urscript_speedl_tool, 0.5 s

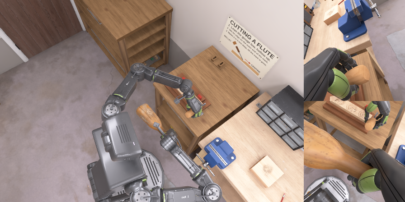R 35 1240 337, -43 90 1, 69 32 65, 0, tips 13 48 119, 21 43 122, 5 35 117, -11 44 118, -27 46 108. L 217 1310 512, -11 99 -6, -74 -4 67, 30, tips 4 -24 123, 22 -68 125, 4 -71 125, -13 -71 122, -28 -67 109. Base. Camera 2278, -2 91 42, 100 2 0

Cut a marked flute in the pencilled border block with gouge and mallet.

speedl(in_tool([-0.001, 0.000, 0.000, 0.00, 0.00, 0.00]), a=5) # right
rq_move(255) # right
set_thumb([0.000, 0.000, 0.000]) # right
set_index([0.000, 0.000, 0.000]) # right
set_middle([0.000, 0.000, 0.000]) # right
set_ring([0.000, 0.000, 0.000]) # right
set_little([0.000, 0.000, 0.000]) # right
speedl(in_tool([-0.037, -0.112, 0.093, 0.02, -0.15, -0.12]), a=5) # left
rq_move(216) # left
set_thumb([0.000, 0.000, 0.000]) # left
set_index([0.000, 0.000, 0.000]) # left
set_middle([0.000, 0.000, 0.000]) # left
set_ring([0.000, 0.000, 0.000]) # left
set_little([0.000, 0.000, 0.000]) # left
set_base([0.000, 0.000, 0.000])
